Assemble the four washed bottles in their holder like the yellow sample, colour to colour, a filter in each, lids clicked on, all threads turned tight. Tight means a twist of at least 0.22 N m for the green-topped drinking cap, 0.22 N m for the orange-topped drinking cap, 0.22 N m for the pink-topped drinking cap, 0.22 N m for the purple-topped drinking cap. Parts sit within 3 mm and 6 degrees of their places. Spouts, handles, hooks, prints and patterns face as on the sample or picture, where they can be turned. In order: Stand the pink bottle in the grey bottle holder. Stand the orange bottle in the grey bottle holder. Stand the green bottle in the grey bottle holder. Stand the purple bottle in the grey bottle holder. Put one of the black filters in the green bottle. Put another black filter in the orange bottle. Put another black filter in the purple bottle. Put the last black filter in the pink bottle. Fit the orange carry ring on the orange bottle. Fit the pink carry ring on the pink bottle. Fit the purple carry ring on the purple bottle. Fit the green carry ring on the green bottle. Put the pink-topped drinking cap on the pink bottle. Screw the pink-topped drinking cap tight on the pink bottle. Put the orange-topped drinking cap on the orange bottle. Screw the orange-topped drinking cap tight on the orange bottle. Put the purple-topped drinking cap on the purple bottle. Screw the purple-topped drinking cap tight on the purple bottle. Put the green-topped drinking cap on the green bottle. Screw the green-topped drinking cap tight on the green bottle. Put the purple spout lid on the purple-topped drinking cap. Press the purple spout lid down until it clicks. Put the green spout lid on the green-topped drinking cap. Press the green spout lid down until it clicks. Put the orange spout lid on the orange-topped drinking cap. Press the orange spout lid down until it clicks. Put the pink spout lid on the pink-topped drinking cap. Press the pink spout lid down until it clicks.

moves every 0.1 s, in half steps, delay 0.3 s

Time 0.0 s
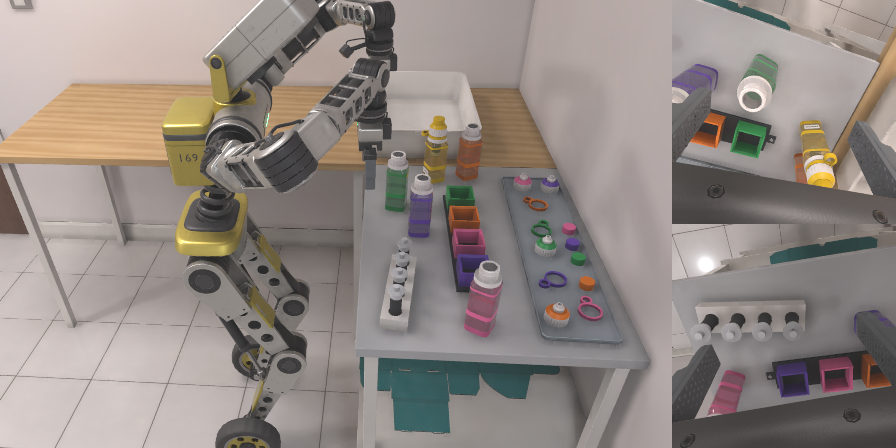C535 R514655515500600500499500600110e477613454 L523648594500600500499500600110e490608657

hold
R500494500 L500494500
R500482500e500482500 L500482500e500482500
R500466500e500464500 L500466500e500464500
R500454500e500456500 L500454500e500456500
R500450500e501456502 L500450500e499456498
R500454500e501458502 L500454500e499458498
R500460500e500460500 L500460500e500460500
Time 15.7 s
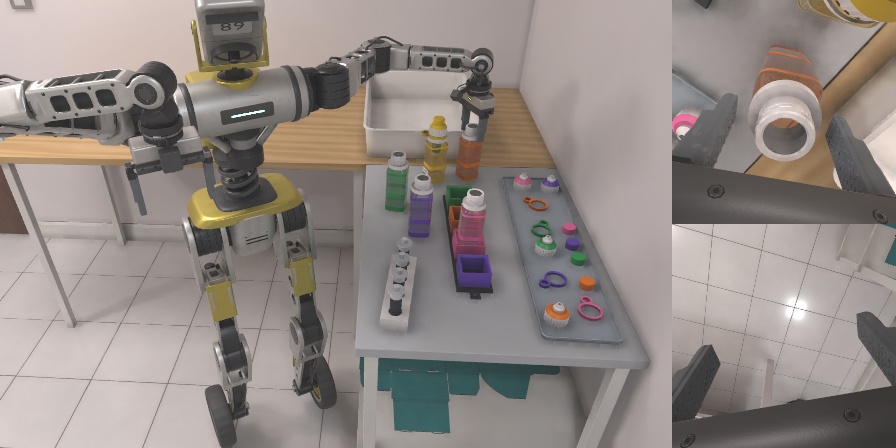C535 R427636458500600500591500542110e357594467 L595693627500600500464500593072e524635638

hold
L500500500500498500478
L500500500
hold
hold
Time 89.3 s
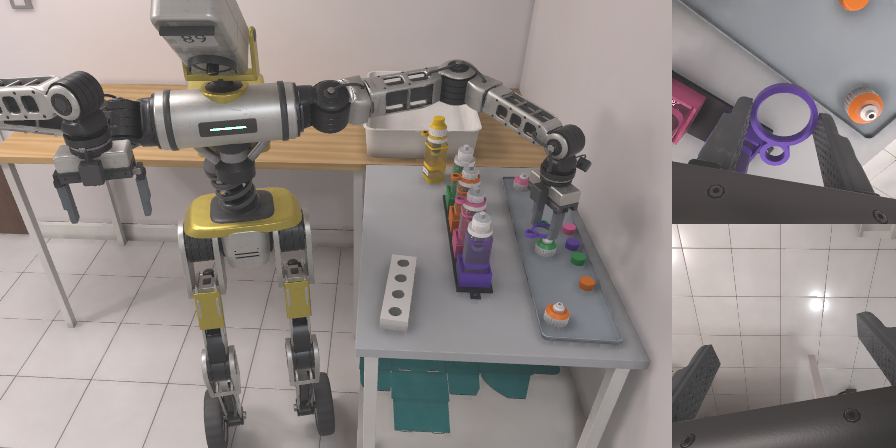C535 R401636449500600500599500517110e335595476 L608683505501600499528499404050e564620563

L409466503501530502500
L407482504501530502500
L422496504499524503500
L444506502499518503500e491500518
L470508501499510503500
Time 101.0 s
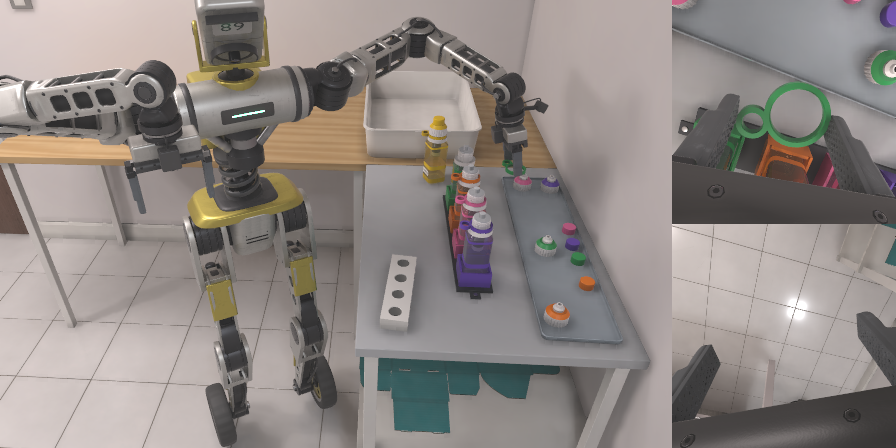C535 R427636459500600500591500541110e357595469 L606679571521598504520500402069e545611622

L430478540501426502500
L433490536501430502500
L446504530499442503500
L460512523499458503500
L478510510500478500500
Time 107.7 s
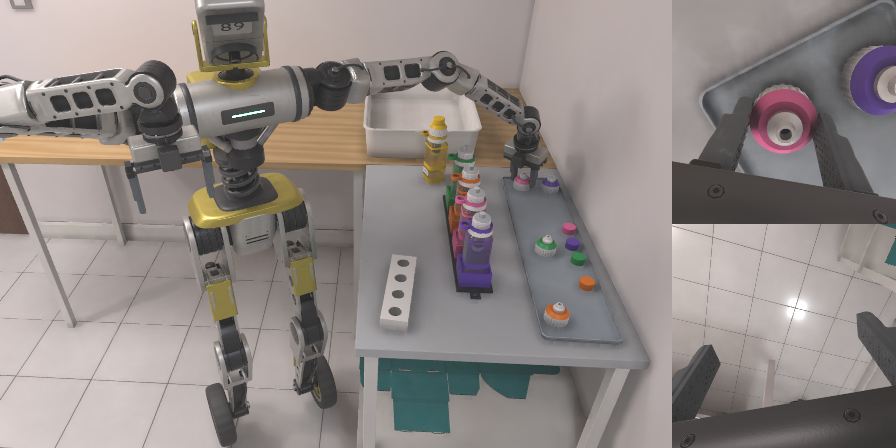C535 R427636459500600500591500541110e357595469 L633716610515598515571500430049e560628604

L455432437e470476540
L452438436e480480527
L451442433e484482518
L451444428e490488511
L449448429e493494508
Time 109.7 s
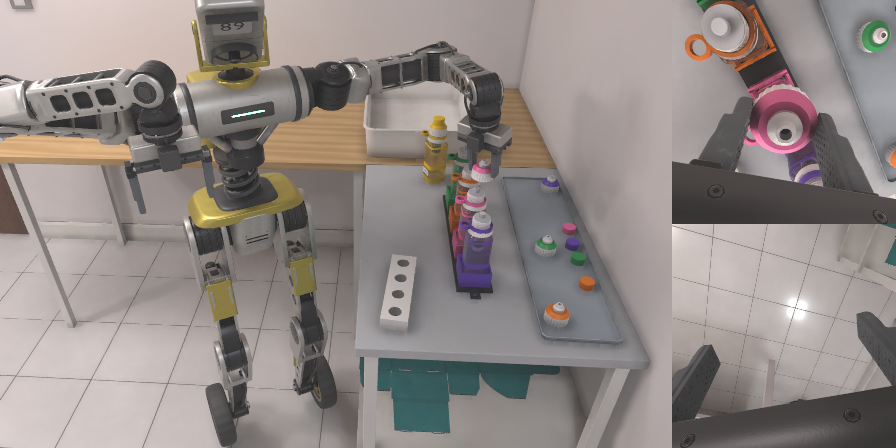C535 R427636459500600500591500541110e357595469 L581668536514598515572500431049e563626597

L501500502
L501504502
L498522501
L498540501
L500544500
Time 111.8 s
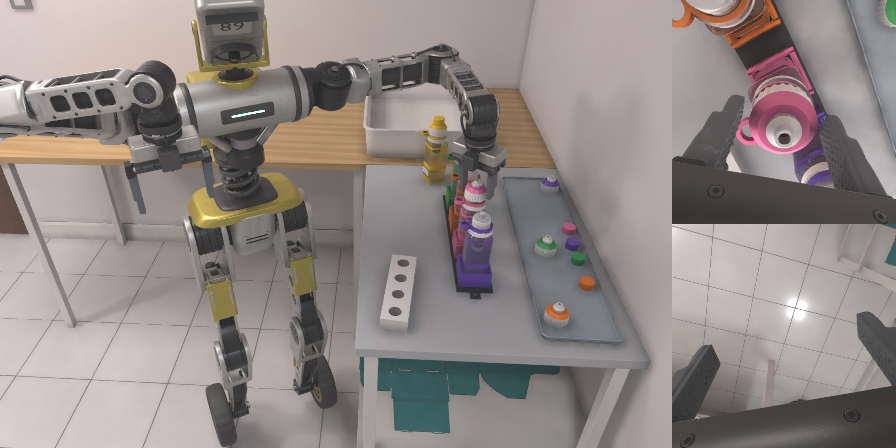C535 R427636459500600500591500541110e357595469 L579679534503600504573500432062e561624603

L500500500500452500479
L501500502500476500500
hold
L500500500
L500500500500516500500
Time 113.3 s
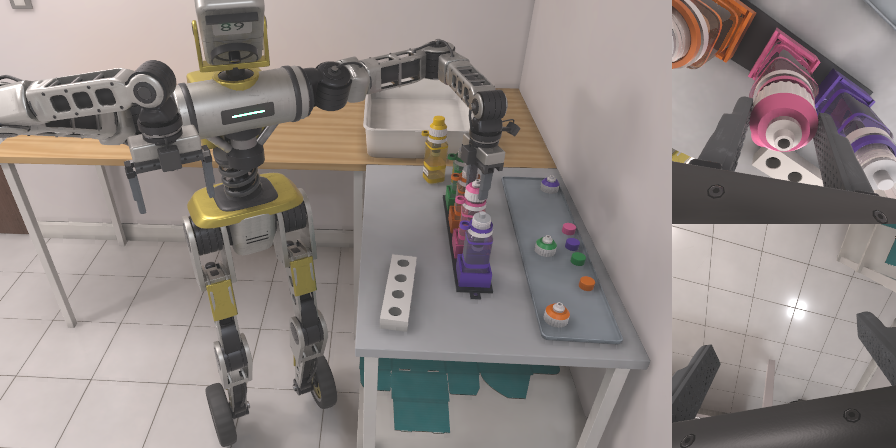C535 R427636459500600500591500541110e357595469 L579679533500600500510500400049e561624603

L501500502500606500500
L501500502500606500500
L500500500500606500500
L500500500501606497500
L500500500499608498500
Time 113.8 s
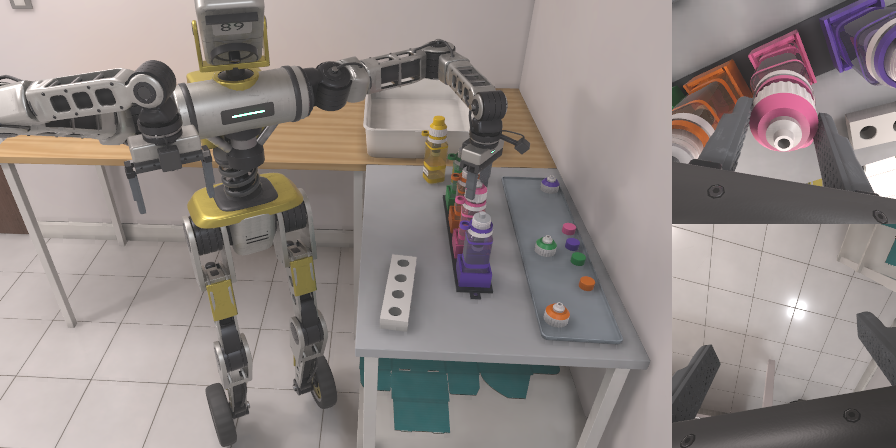C535 R427636459500600500591500541110e357595469 L579679533499600500421499439049e561624603

L501500502500608500500e503506501
L503500501500606500500
L500500500500606500500
L500500500499606498500
L500500500499606498500
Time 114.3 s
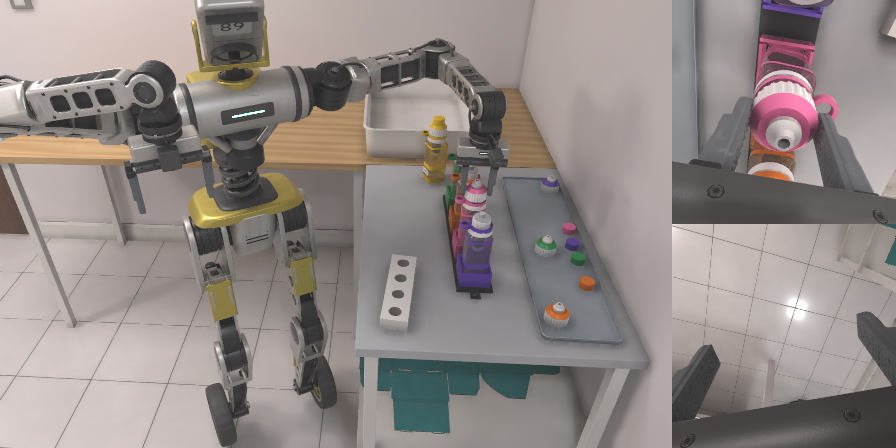C535 R427636459500600500591500541110e357595469 L579679533499600500406500534049e561624603

L502500499500606500500
L502500499500608500500
L500500500499608498500
L500500500499606498500
L500500500500606500500
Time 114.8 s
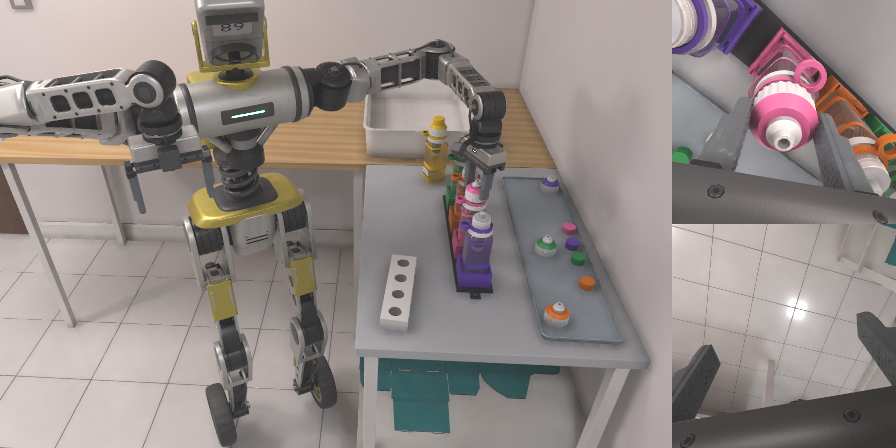C535 R427636459500600500591500541110e357595469 L579680533499600500478500597049e561624603

L502500499500598500500
L500500500500584500500
L500500500499558498500
L500500500499526498500
L502500499500506500500
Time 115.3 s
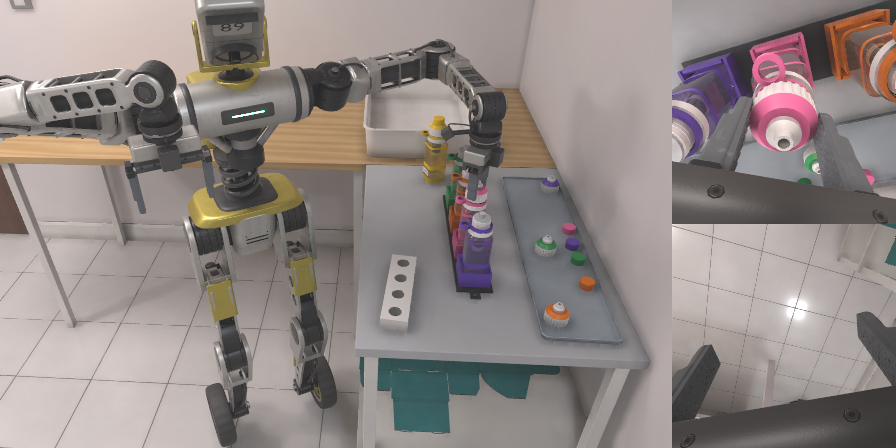C535 R427636459500600500591500541110e357595469 L579680533500600500567500574049e561624603

hold
L500500500
hold
L500500500500500500513
hold
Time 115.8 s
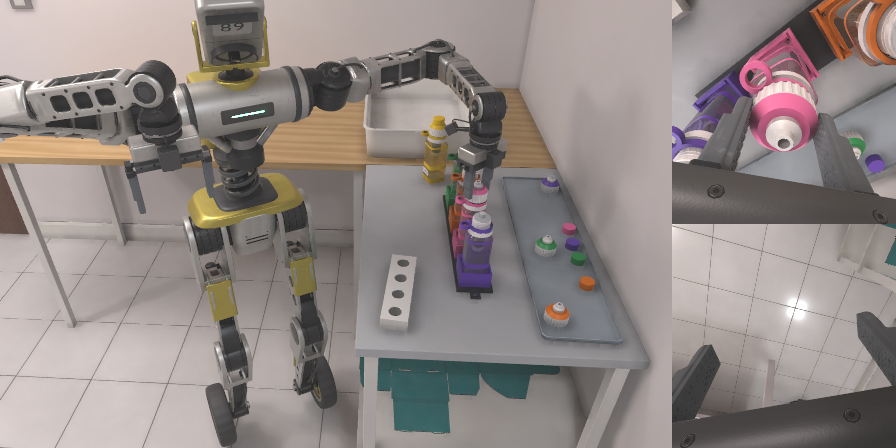C535 R427636459500600500591500541110e357595469 L579680533500600500579500561049e561624603

hold
hold
L500500500500484500500
L500500500500456500500
L500500500500430500500
L500500500500410500500
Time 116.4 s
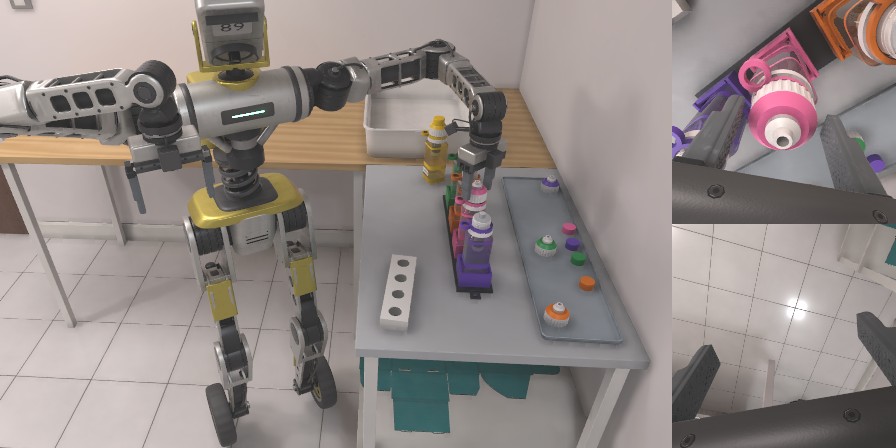C535 R427636459500600500591500541110e357595469 L579680533500600500579500562062e561624603

L500500500500398500500
L500500500500394500500e501506502
L500500500500394500500
L500500500500394500500
L500500500500394500500
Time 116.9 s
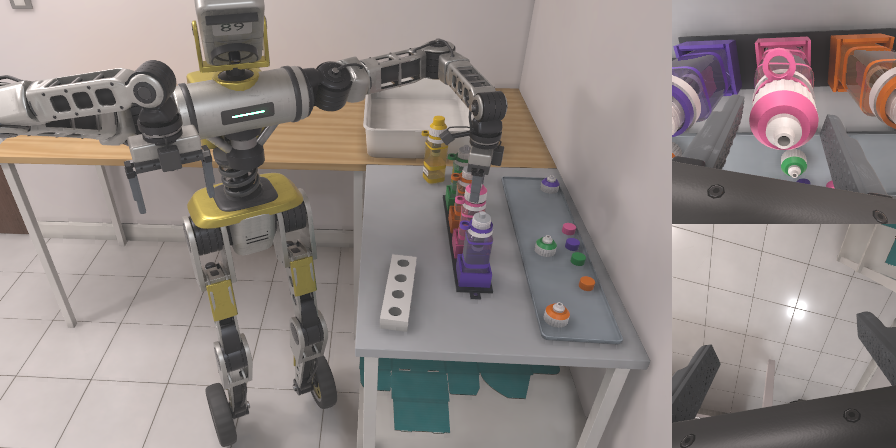C535 R427636459500600500591500541110e357595469 L579680533500600500513500599062e561624603

L500500500500394500500
L500500500500394500500
L500500500500394500500
L500500500500394500500
L500500500500394500500
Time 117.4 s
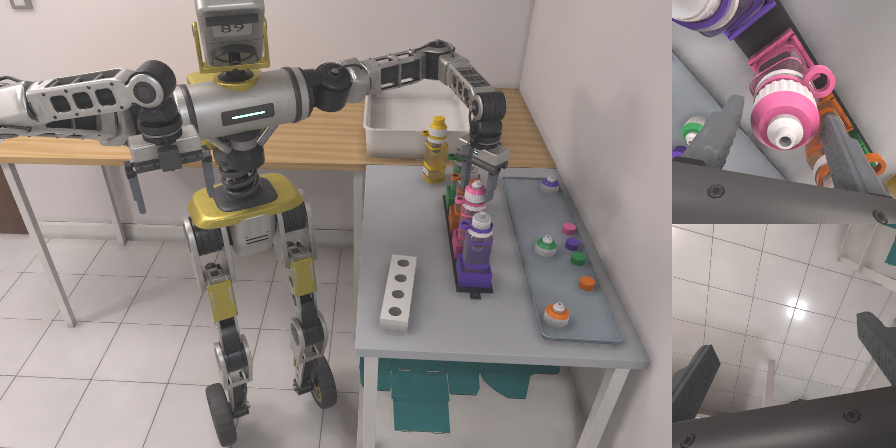C535 R427636459500600500591500541110e357595469 L579680533500600500424500565062e561624603

L500500500500402500500
L500500500500418500500
L500500500500444500500
L500500500502474499500
hold
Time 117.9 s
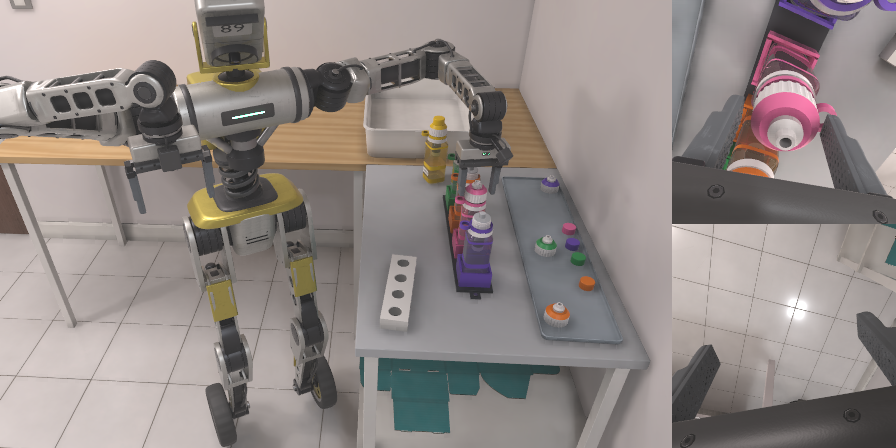C535 R427636459500600500591500541110e357595469 L579680533500600500403500475062e561624603

L500500500500500500500
L500500500500500500479
hold
hold
hold
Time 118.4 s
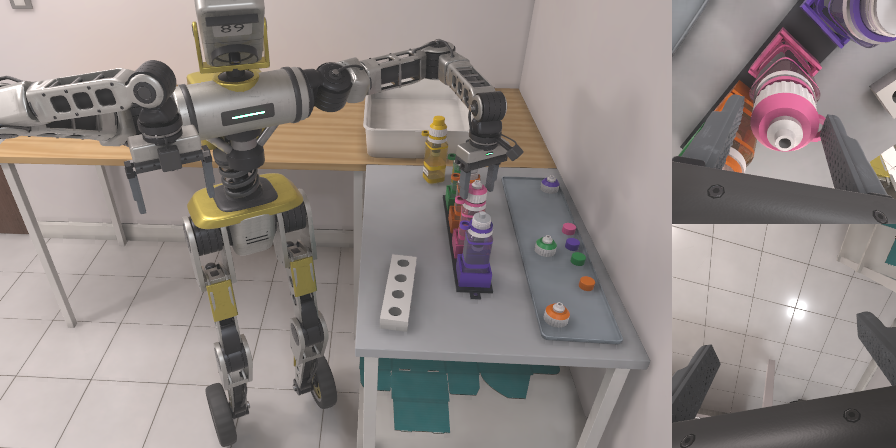C535 R427636459500600500591500541110e357595469 L579680533500600500409500458060e561624603

L500500500500516500500
L500500500500542500490
L500500500498566501500
L500500500498584501500
L500502500500594500500
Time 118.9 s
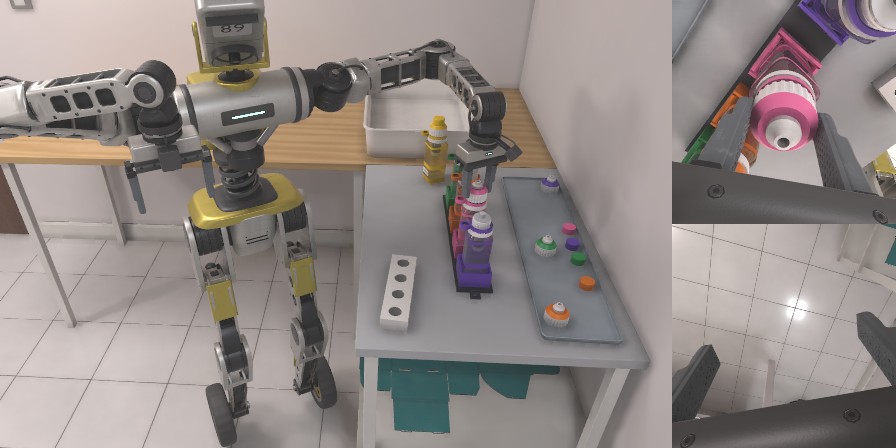C535 R427636459500600500591500541110e357595469 L579680533500600500404500471049e561624603

L500502500500598500500
L500500500500600500500e503506501
L500500500501600502500
L500500500501598502500
L501500502500598500500
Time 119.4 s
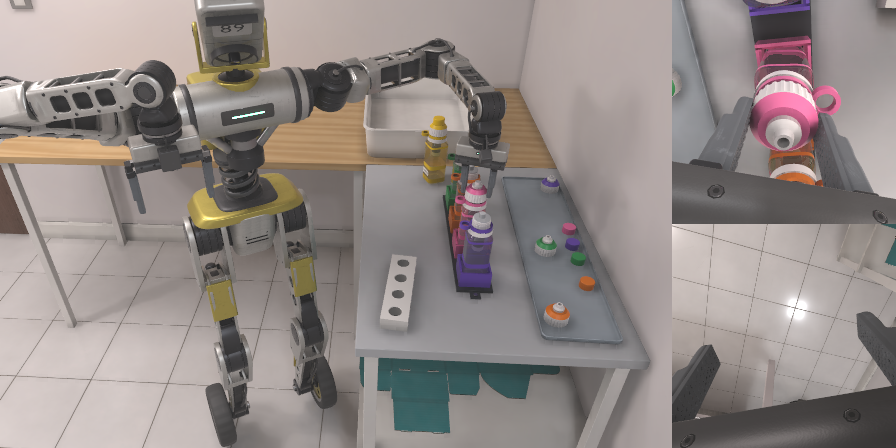C535 R427636459500600500591500541110e357595469 L579680533500600500416501555049e561624603

L499500503500600500500
L500500500502600499500
L500500500502598499500
L501500502502598499500
L501500502502592499500
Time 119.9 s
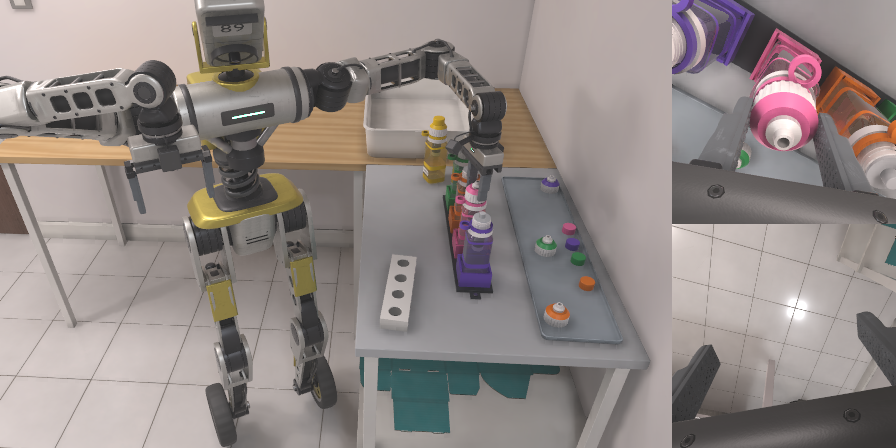C535 R427636459500600500591500541110e357595469 L579680533500600499494501600049e561624603

L501500502502578499500
L501500502502562499500
L501500502502550499500
L501500502502534499500
L500500500501518497500
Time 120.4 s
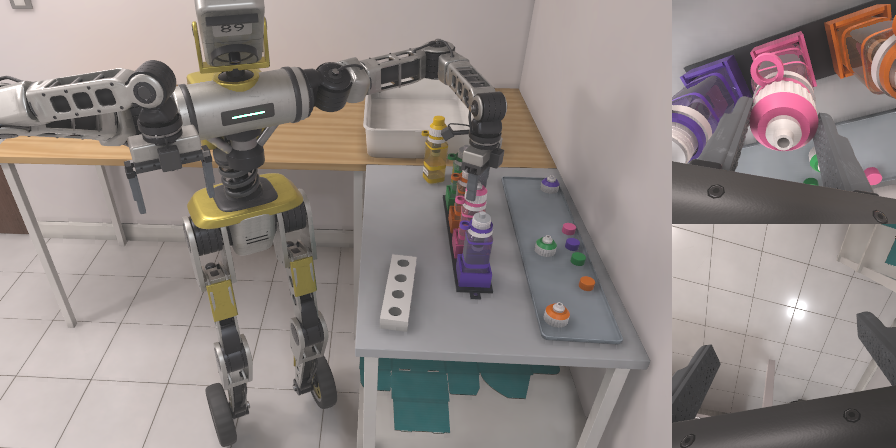C535 R427636459500600500591500541110e357595469 L578680533499600499566501575049e561624603

hold
hold
L503500501502492499500
L503500501502482499500
L501500502502486499500
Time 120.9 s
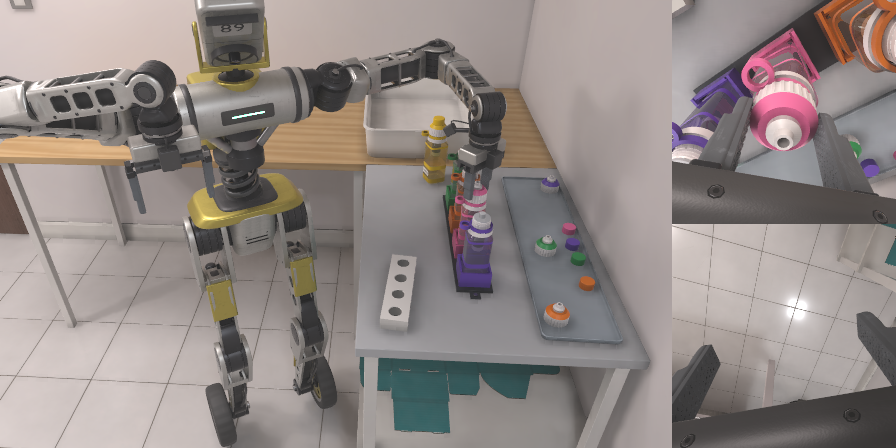C535 R427636459500600500591500541110e357595469 L578680533500600499576501565049e560624603

L500500500502494499515
hold
hold
hold
hold
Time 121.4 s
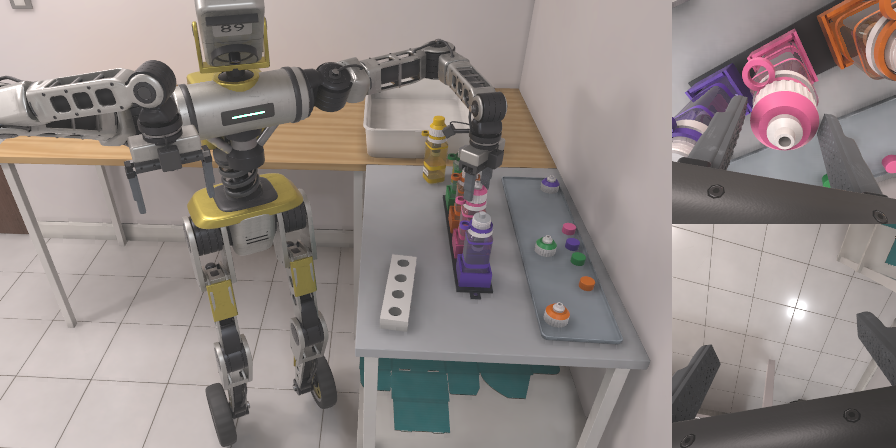C535 R427636459500600500591500541110e357595469 L579680533500600500570500572064e561624603

hold
L500472500
L500446500
L496438502500494500500
L492444502500486500500
L485468501500466500500
L476494500500448500500
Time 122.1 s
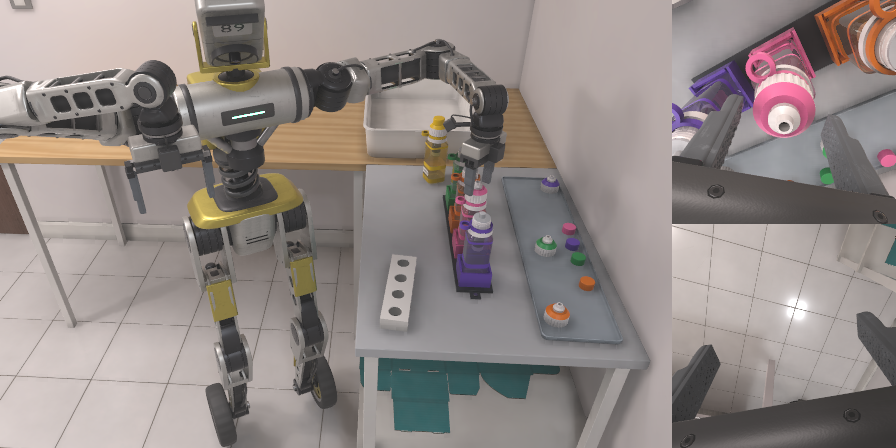C535 R427636459500600500591500541110e357595469 L579673533500600500569500572064e561624603

L470510501500436500500
L468518502500432500485
L473518504500442500500
L481514502500456500500
L489508501500476500500
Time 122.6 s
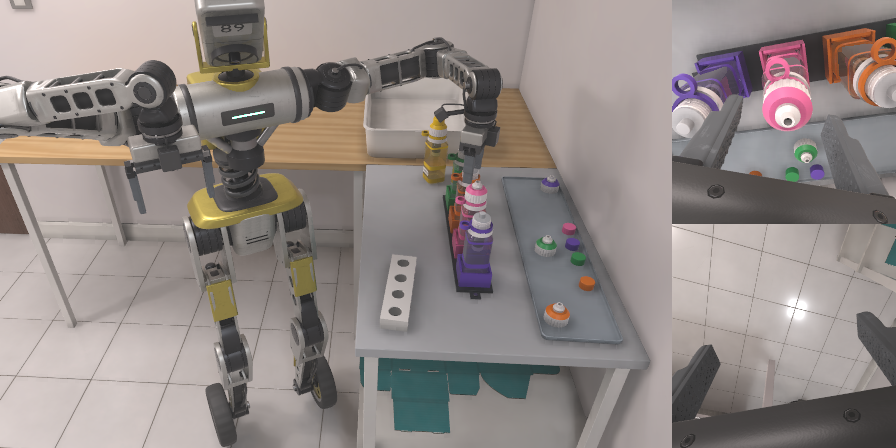C535 R427636459500600500591500541110e357595469 L573668534500600500533500594064e560623604

hold
hold
hold
hold
hold
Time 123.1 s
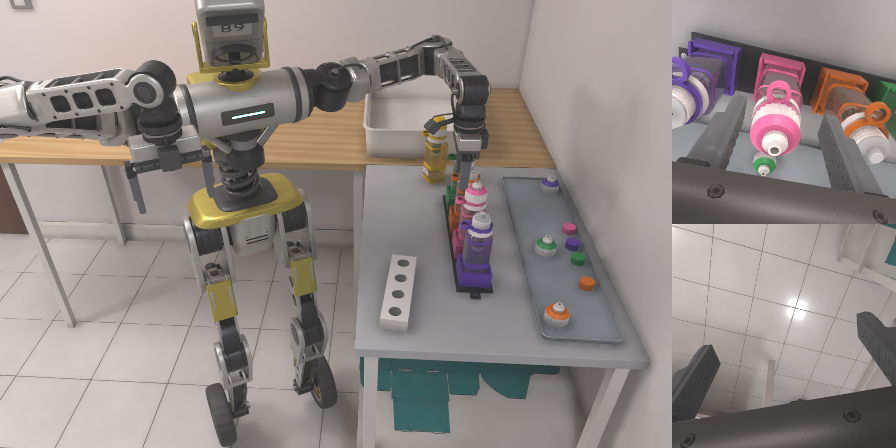C535 R427636459500600500591500541110e357595469 L569671534500600500507500600049e559622605

L500534500
L500566500
L501570502
L500558500
L500534500
hold
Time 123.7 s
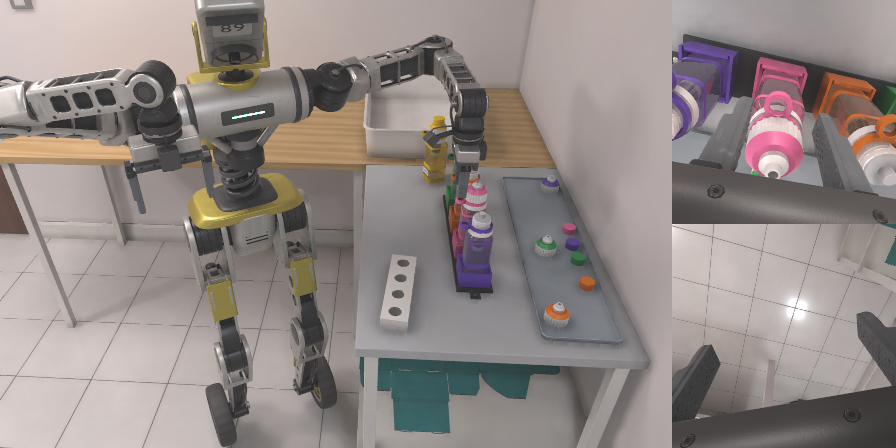C535 R427636459500600500591500541110e357595469 L569682534500600500507500600049e559622605

hold
L500498500500500500475
hold
hold
hold
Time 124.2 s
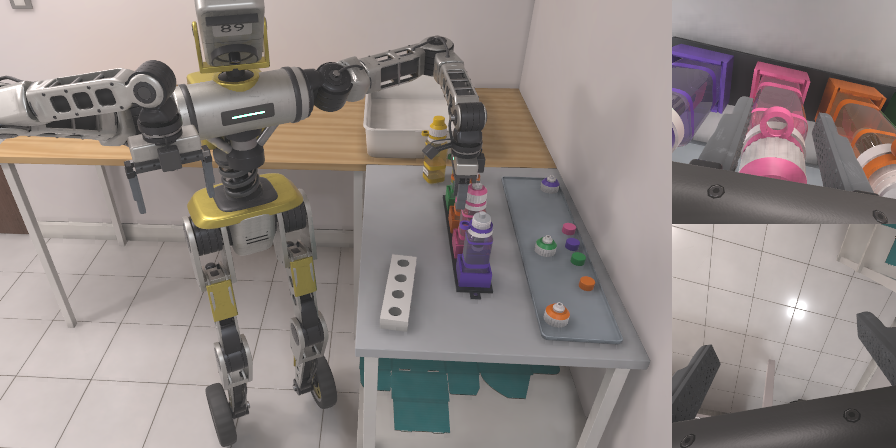C535 R427636459500600500591500541110e357595469 L569686534500600500507500600031e560622605

hold
hold
L500500500500500500524
hold
hold
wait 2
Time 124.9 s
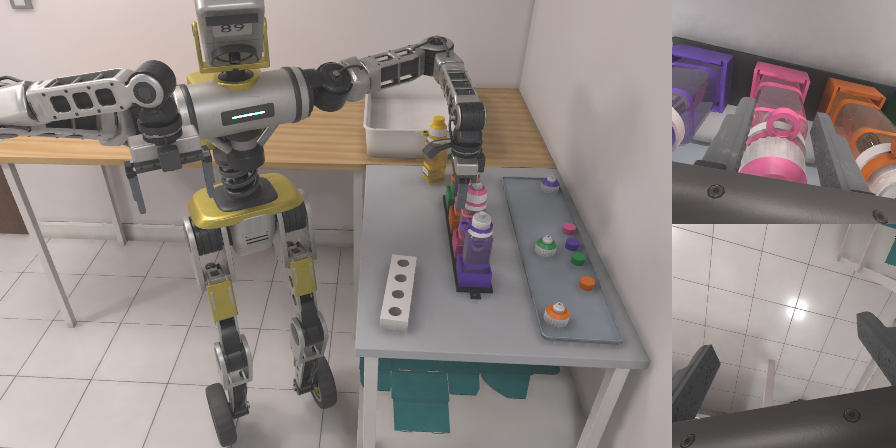C535 R427636459500600500591500541110e357595469 L569686534500600500507500600049e560622605

hold
L501474497500498500500
L502444495498494501500
L510422484499480503500
L520414473501464506500
L529422458500448509500
L537436447498434510515
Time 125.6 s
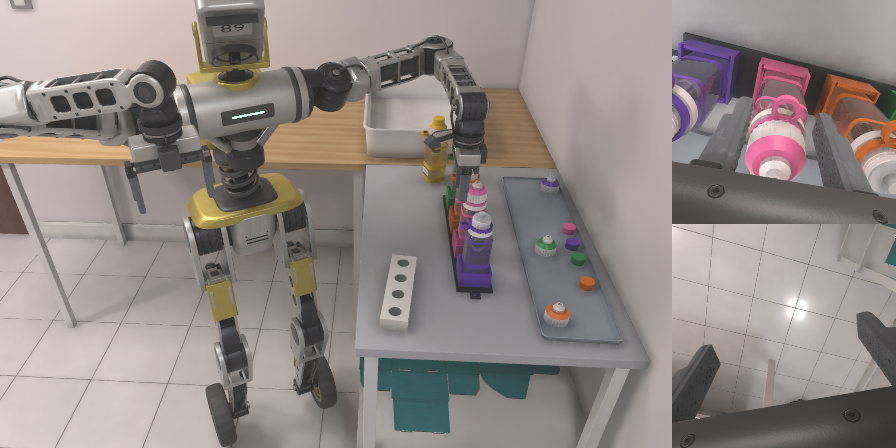C535 R427636459500600500591500541110e357595469 L570675533499600500500500600049e560623604

L541456441496428511500
L540476439494428512500e518520436
L540492439494428510500
L542504438492426506500
L543518437490426507500
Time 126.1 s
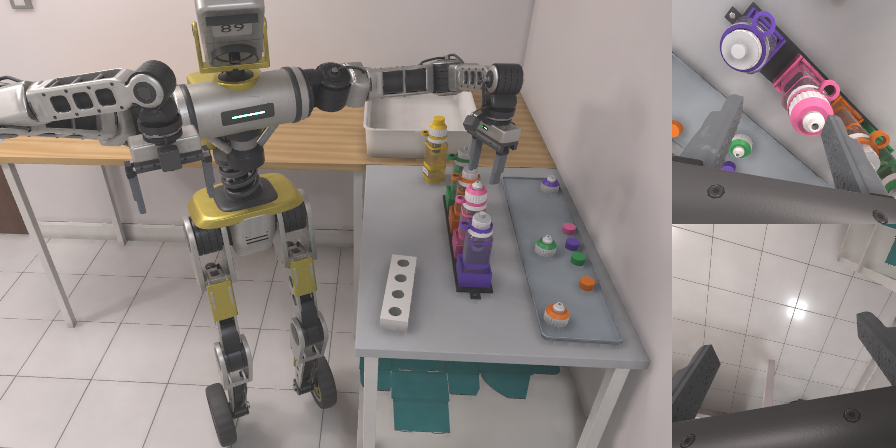C535 R427636459500600500591500541110e357595469 L580660519491599494443500582064e566631587

L544526439489428505500
L544536439488428503500
L546544438487428502500
L547552440488428499500
L548560442488426497500
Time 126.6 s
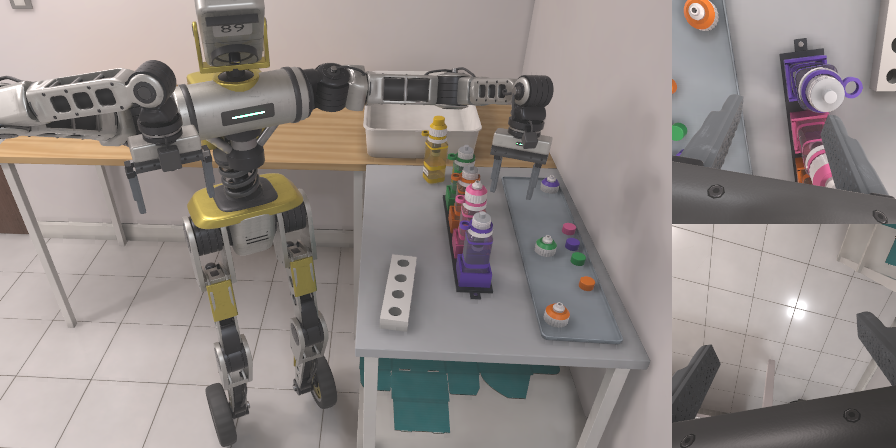C535 R427636459500600500591500541110e357595469 L592665502493598479404499527064e568635576

L548570442488426497500
L550576441488428494500
L549580444490430494500
L546582447489432492500
L544584453491436491500
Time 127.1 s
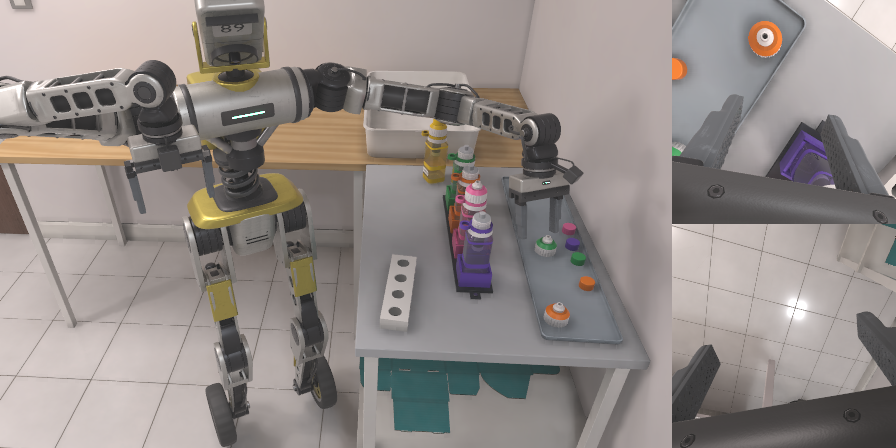C535 R427636459500600500591500541110e357595469 L605682486513595471409500459064e567642566

L539582457494442492500
L532568465494454492500
L524550475497466493500
L513526490497482495500
L503508496
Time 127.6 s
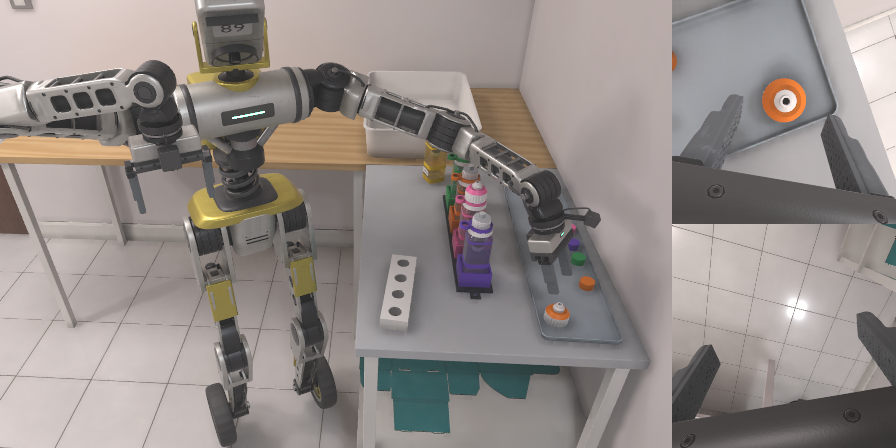C535 R427636459500600500591500541110e357595469 L616703473533592477444500417064e561650548

L501502502
hold
L500506500
L498530501
L496554502
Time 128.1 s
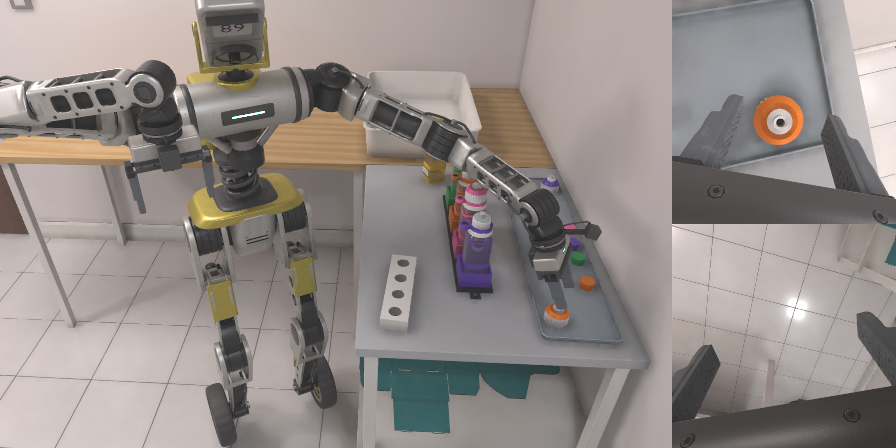C535 R427636459500600500591500541110e357595469 L617706472537590479451500413064e559651545

L498560501
L497550499
L499528498
L500510500
hold
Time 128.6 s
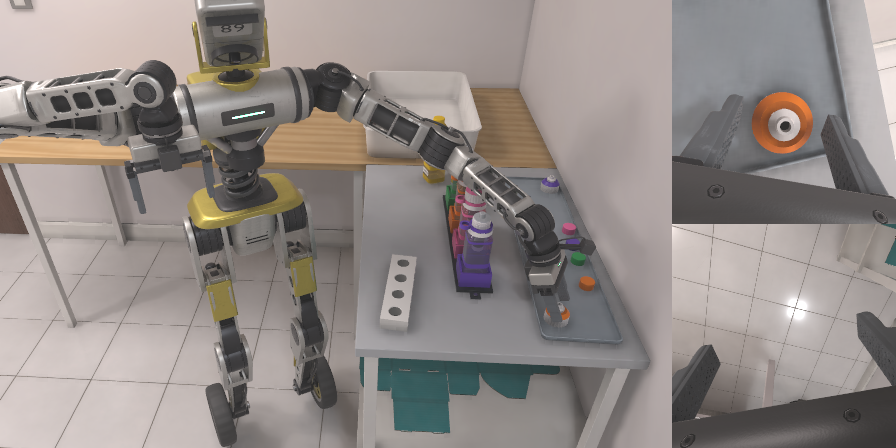C535 R427636459500600500591500541110e357595469 L617718472537591479451500413064e557655542

L500500500500500500477
hold
L500498500
hold
hold
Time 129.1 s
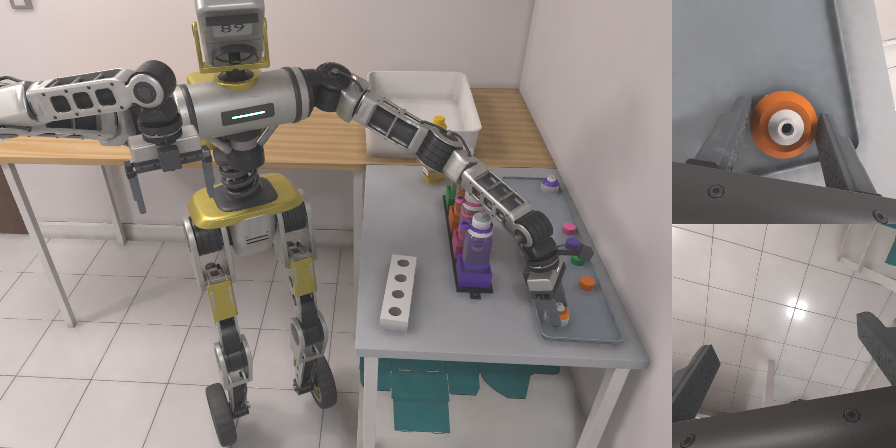C535 R427636459500600500591500541110e357595469 L617720472537591479451500413049e556655541

hold
L500474500
L498444505
L490424527500504500500
L481418549501510502500
L474420563501512502500
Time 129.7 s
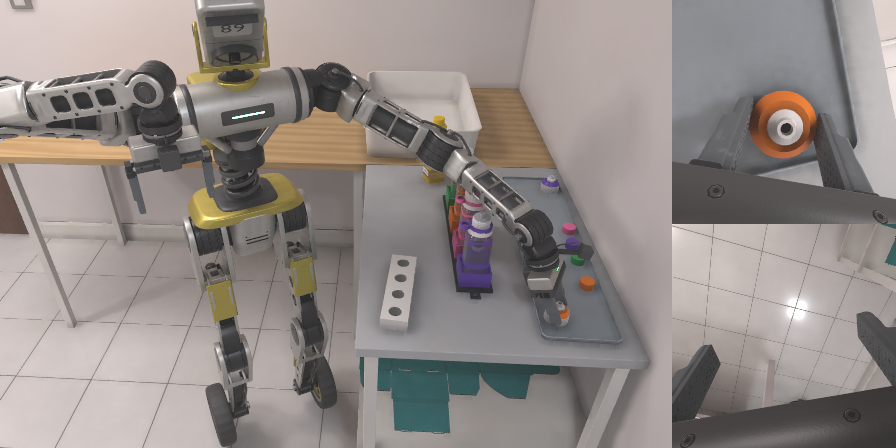C535 R427636459500600500591500541110e357595469 L617716472537590479451500413049e558654544

L471424569501512502500
L469426574501512502500
L470428576501512502500
L468432577501514502500
L466436578501514502500
